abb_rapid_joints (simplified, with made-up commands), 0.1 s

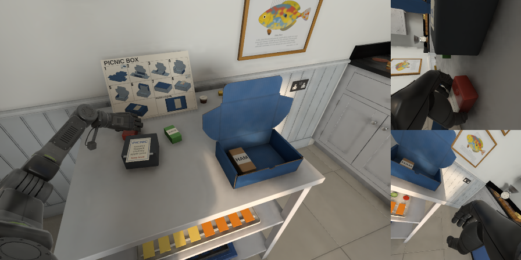R joints 31 74 -24 135 56 -63 37, 416 -261 1002, 20 6 -98, 93 30 21, 29, tips 15 25 124, 21 69 125, 4 69 125, -12 69 122, -27 72 109. L joints 28 59 -6 59 95 -56 -110, 539 605 882, 58 33 -74, -50 87 0, 51, tips 16 -13 125, 21 -78 125, 4 -78 125, -13 -73 122, -28 -74 109. Torso joints 297. Base. Head 27 37. Camera 87 40 1400, 69 36 -63, 45 -89 -2
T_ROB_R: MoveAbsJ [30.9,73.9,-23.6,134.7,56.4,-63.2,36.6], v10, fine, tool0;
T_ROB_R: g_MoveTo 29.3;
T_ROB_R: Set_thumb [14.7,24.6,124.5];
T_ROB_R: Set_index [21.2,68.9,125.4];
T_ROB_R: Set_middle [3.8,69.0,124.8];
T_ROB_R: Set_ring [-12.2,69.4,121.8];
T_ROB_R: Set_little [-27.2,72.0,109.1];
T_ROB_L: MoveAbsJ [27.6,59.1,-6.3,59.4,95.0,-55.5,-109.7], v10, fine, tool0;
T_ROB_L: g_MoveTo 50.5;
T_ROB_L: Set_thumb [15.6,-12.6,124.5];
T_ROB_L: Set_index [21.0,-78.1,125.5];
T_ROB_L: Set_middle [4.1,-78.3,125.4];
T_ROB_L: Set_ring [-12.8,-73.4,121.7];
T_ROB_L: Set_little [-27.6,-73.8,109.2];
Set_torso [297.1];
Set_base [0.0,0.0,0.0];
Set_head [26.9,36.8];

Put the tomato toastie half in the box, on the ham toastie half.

T_ROB_R: MoveAbsJ [30.9,74.0,-23.6,134.7,56.4,-63.1,36.6], v10, fine, tool0;
T_ROB_R: g_MoveTo 29.5;
T_ROB_R: Set_thumb [14.2,25.1,124.1];
T_ROB_R: Set_index [21.2,68.4,125.6];
T_ROB_R: Set_little [-27.2,72.1,109.1];
T_ROB_L: MoveAbsJ [28.1,60.3,-6.0,60.5,95.2,-56.9,-108.6], v50, fine, tool0;
T_ROB_L: g_MoveTo 35.6;
T_ROB_L: Set_thumb [16.3,-31.2,122.3];
T_ROB_L: Set_index [20.7,-67.6,124.2];
T_ROB_L: Set_middle [4.1,-72.0,124.1];
T_ROB_L: Set_ring [-12.8,-70.9,121.7];
T_ROB_L: Set_little [-27.6,-73.6,109.2];
Set_base [0.1,-0.1,0.0];
Set_head [26.8,36.9];
